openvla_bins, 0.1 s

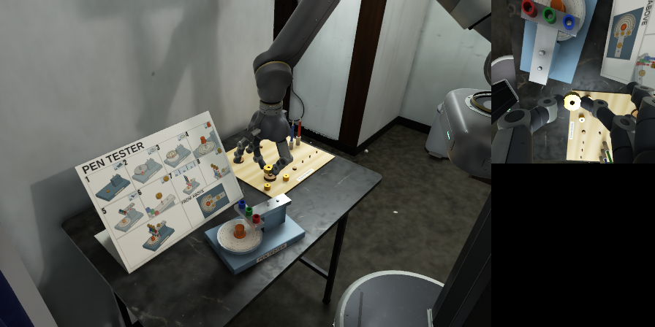R 66 5 1013, 0 82 57, -74 -38 56, 23, tips 0 -26 175, 30 95 176, 0 21 177, -30 102 174. Base. Camera 745, -1 -82 -57

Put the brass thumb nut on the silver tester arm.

127 138 112 129 119 121 13 128 128 128 128 128 128 128 128 128 128 128 128 128 128 128
